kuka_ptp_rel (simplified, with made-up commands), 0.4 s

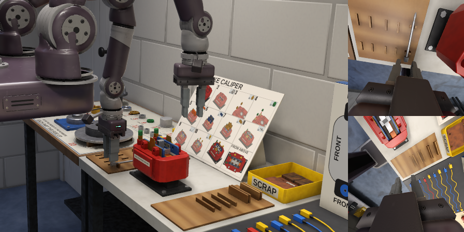R joints 0 14 33 106 0 26 -70, 394 -192 256, 1 0 -100, 94 -34 1, 28. L joints -11 51 37 102 1 -10 10, 326 138 45, 0 0 -100, 0 -100 0, 28. Torso joints 854. Base. Camera -314 -1185 557, 53 81 -25, 84 -54 4

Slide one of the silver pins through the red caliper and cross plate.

L: PTP_REL {A1 0.22, A2 2.63, A3 0.32, A4 -2.17, A5 -0.07, A6 -0.77, A7 -0.14}
